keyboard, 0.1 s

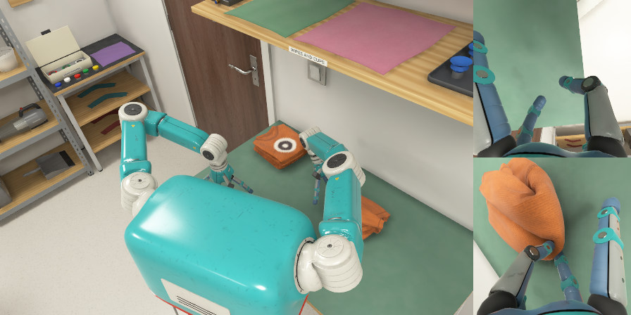R 207 1058 896, 31 81 -51, -31 59 75, 0, tips 0 -5 125, 83 0 119, 0 8 128, -83 0 119. L -177 998 908, 3 100 7, -36 7 -93, 30, tips 0 22 123, 96 0 109, 0 -22 124, -96 0 108. Base. Camera 1895, -10 68 73, 99 14 0

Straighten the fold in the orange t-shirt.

R> z2 thumb 0 -18 5 index 3 0 -2 middle 0 24 8 ring -3 0 -2 L> x1
